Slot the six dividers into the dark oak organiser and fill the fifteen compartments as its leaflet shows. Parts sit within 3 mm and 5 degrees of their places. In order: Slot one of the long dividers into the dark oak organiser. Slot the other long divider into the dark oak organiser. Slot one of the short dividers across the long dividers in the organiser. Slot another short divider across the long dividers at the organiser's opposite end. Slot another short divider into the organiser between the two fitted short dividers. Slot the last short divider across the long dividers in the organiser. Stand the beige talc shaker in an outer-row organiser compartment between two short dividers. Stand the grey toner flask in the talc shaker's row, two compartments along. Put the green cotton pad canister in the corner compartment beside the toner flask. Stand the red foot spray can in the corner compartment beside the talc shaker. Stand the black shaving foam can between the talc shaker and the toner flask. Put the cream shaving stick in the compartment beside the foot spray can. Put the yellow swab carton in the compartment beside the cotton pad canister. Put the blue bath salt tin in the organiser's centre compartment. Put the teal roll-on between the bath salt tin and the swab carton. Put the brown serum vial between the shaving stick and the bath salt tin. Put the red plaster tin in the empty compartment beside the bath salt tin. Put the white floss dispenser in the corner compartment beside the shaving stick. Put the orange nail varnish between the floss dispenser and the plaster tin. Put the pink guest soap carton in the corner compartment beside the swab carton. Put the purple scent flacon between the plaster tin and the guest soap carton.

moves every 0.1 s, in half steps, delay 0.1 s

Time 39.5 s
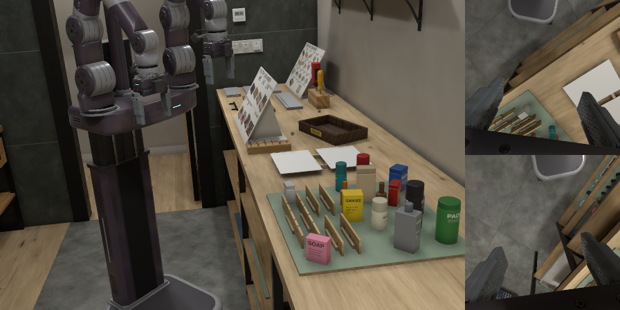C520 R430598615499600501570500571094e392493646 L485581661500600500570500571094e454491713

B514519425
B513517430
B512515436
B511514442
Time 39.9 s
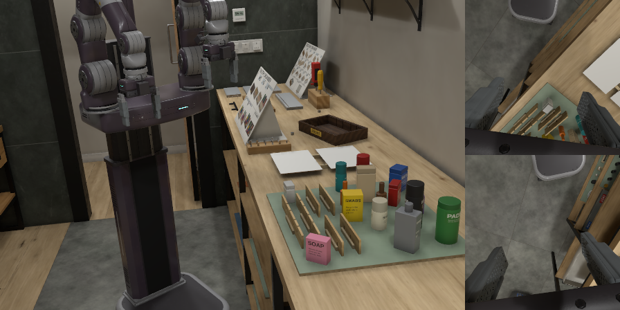C520 R422598612499600501583500555094e391493651 L486581646500600500583500555094e465491703

B509512451
B507510460
B505508469
B504506478
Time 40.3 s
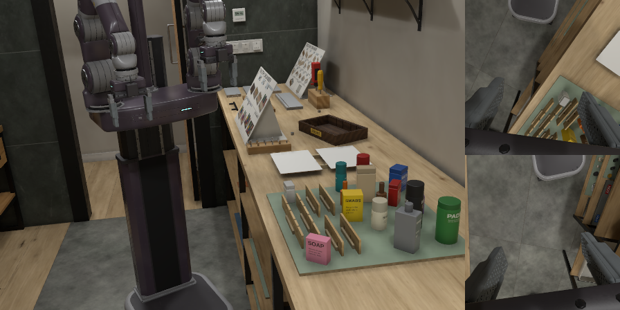C520 R417598612500600501590500544094e391493654 L484581637500600500590500544094e471491697

B502503489
B500503492
B500507482
B500513465
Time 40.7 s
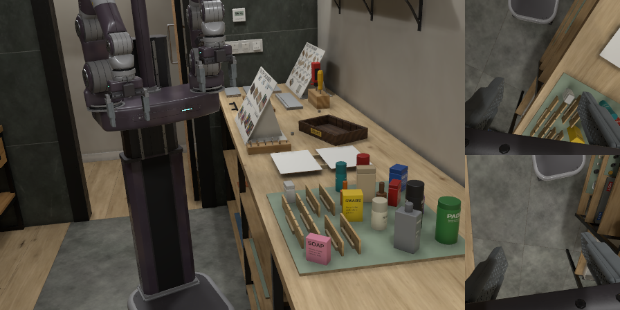C520 R414598612500600501592500540094e391493656 L483581635500600500591500540094e473491695

B499519450
B499524439
B500525434
B500524436
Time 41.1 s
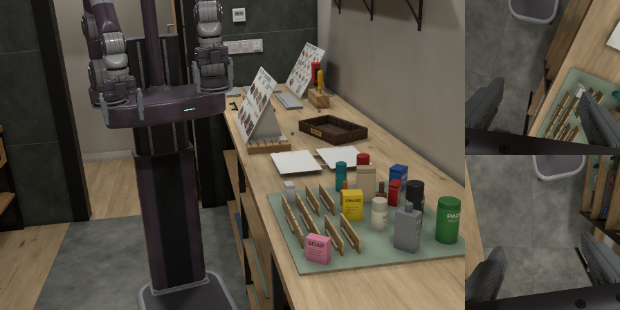C520 R409598619500600501597500524094e393493665 L480581630500600499597500525094e480491690

B499522443
B499517455
B500511471
hold
